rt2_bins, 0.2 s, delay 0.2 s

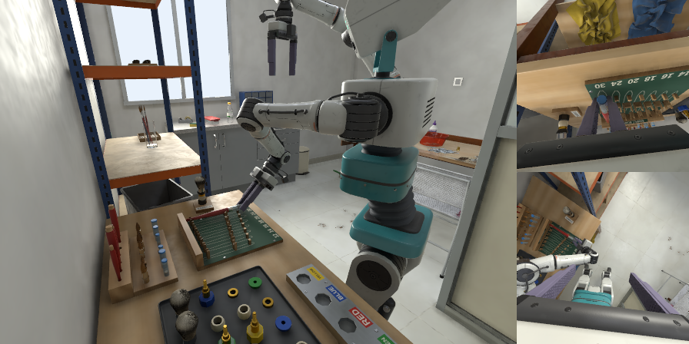R 440 -28 1338, 0 0 -100, 0 -100 0, 128. L 482 193 838, 29 64 -71, -91 41 0, 20. Base. Camera -148 869 1316, 59 -73 -34, -78 -62 -2

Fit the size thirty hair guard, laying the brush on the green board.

0 128 128 128 128 128 128 0 128 128 128 128 128 128 186 128 128 128
